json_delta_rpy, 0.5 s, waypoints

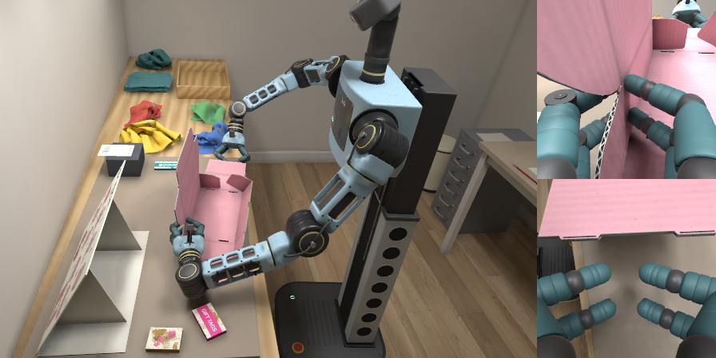R 429 -223 842, 7 67 -74, 99 -11 -1, 20, tips 19 -19 107, 19 17 107, -19 17 107, -19 -17 107. L 544 139 875, 19 -98 -6, -98 -18 -8, 0, tips 19 4 125, 19 -8 129, -19 -5 127, -19 7 126. Base. Camera 403 1037 1669, -8 -82 -57, -100 4 8

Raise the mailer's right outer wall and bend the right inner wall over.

{"right": {"position": {"x": -2.2, "y": -0.4, "z": 1.3}, "grip": 0.31, "thumb": {"thumb_x": 0.0, "thumb_y": -6.5, "thumb_z": 3.2}, "index": {"index_x": 0.0, "index_y": 8.3, "index_z": 3.5}, "middle": {"middle_x": 0.0, "middle_y": 8.4, "middle_z": 3.2}, "ring": {"ring_x": 0.0, "ring_y": -8.3, "ring_z": 3.5}}, "left": {"position": {"x": -0.2, "y": -0.4, "z": -0.1}, "rotation": {"roll": -0.4, "pitch": -0.2, "yaw": 0.0}, "thumb": {"thumb_x": -0.6, "thumb_y": -13.3, "thumb_z": -8.3}, "index": {"index_x": 0.0, "index_y": 31.8, "index_z": -24.4}, "middle": {"middle_x": 0.0, "middle_y": 29.2, "middle_z": -22.1}, "ring": {"ring_x": 0.0, "ring_y": -30.0, "ring_z": -20.6}}}
